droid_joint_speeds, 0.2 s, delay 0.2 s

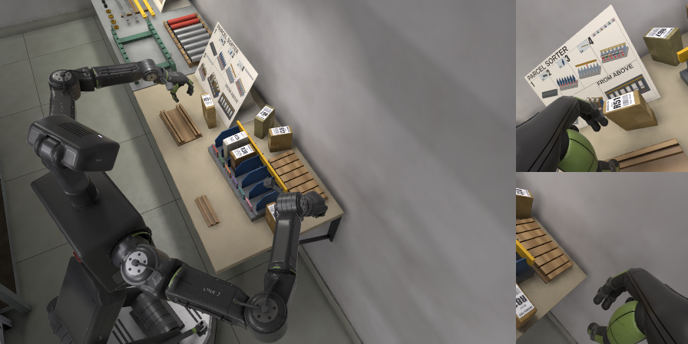R joints 108 68 -106 108 -109 60 -135, 521 -322 263, 2 1 -100, 100 1 2, 26, tips 15 26 125, 24 67 125, 6 67 125, -10 40 66, -22 39 59. L joints 97 67 -109 81 81 -40 21, 585 445 189, 6 1 -100, -100 -1 -6, 49, tips 15 -15 125, 24 -79 126, 7 -79 126, -10 -41 66, -22 -39 60. Torso joints 444. Base. Camera -17 -668 1326, 41 43 -81, 74 -67 1

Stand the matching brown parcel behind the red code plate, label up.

[-0.01, -0.01, 0.00, -0.02, 0.01, -0.01, -0.01, 0.73, 0.000, 0.000, 0.000, 0.000, 0.000, 0.000, 0.000, 0.000, 0.000, 0.000, 0.000, 0.000, 0.000, 0.000, 0.000, -0.01, -0.03, 0.01, -0.04, 0.05, -0.01, -0.05, 0.49, 0.000, 0.000, 0.000, 0.000, 0.000, 0.000, 0.000, 0.000, 0.000, 0.000, 0.000, 0.000, 0.000, 0.000, 0.000, 0.000, 0.016, 0.000, -0.11]
